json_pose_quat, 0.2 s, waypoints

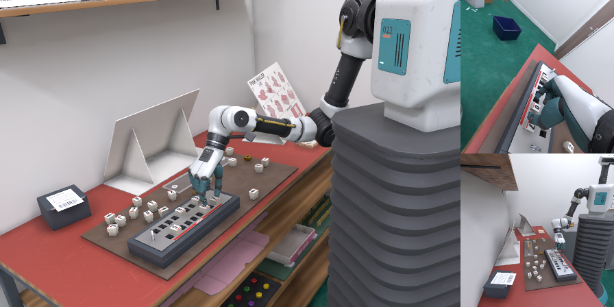R 435 -251 94, 0 -1 -100, 83 55 -1, 22, tips 15 21 124, 15 73 126, 6 44 74, -10 40 66, -21 39 60. Base. Camera 656 676 637, -27 -88 -40, -94 33 -7
{"arm": {"position": [0.435, -0.251, 0.094], "rotation": [0.001, 0.474, 0.880, -0.006], "gripper": 0.022, "thumb": [0.015, 0.021, 0.124], "index": [0.015, 0.073, 0.126], "middle": [0.006, 0.044, 0.074], "ring": [-0.010, 0.040, 0.066], "little": [-0.021, 0.039, 0.060]}, "base": [0.000, 0.000, 0.000]}

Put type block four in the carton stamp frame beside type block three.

{"arm": {"position": [0.335, -0.300, 0.089], "rotation": [-0.002, 0.473, 0.881, -0.008], "index": [0.015, 0.073, 0.125], "middle": [0.007, 0.043, 0.074], "ring": [-0.010, 0.041, 0.066]}}
